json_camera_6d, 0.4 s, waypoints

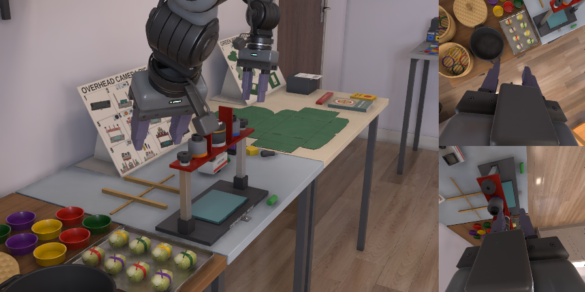R 89 -129 1471, -11 98 18, 87 18 -45, 32. L -94 -15 846, -24 59 77, 90 -15 40, 50. Base. Camera 1480, 0 -93 -35
{"right": {"position": [0.089, -0.129, 1.471], "rotation": [0.478, -0.112, 0.871, 0.872, 0.180, -0.455], "gripper": 0.032}, "left": {"position": [-0.094, -0.015, 0.846], "rotation": [-0.355, -0.792, 0.497, 0.902, -0.151, 0.404], "gripper": 0.050}, "base": [0.000, 0.000, 0.000]}

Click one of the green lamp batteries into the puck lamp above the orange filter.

{"right": {"position": [0.142, -0.053, 1.492], "rotation": [0.427, 0.182, 0.886, 0.873, 0.174, -0.456], "gripper": 0.029}, "left": {"position": [-0.093, -0.015, 0.845], "rotation": [-0.356, -0.791, 0.498, 0.902, -0.151, 0.404], "gripper": 0.050}, "base": [0.000, 0.000, 0.000]}
